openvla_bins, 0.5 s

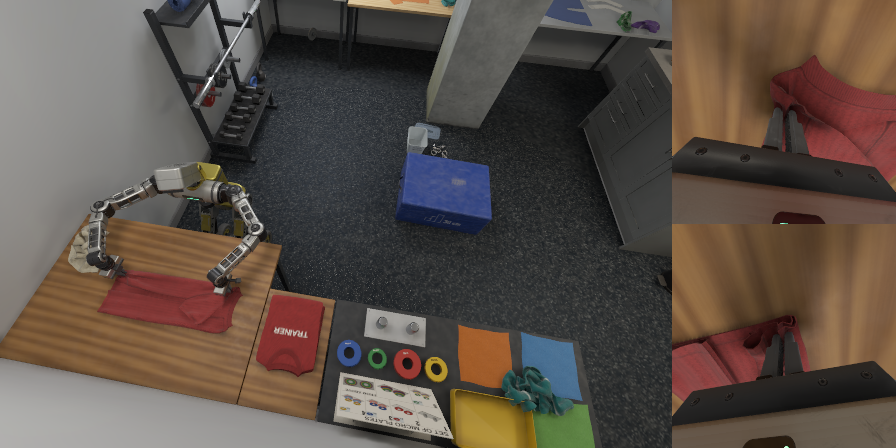R -1147 266 1565, -2 49 87, 17 -86 49, 4. L -567 347 1536, -2 49 87, -17 85 -49, 6. Base. Camera 2361, 2 -48 -87

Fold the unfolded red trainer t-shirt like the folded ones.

130 117 129 128 127 127 0 130 119 128 129 128 129 12 128 128 128
